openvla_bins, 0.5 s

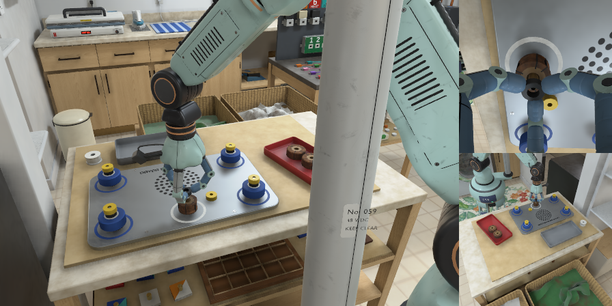R -96 91 745, 0 86 50, 15 -50 86, 19, tips 0 -20 132, 14 8 132, -14 8 132. Base. Camera 524, 0 -86 -50

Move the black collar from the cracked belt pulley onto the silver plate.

85 142 152 128 128 128 7 128 128 128 128 128 128 128 128 128 128 128 128
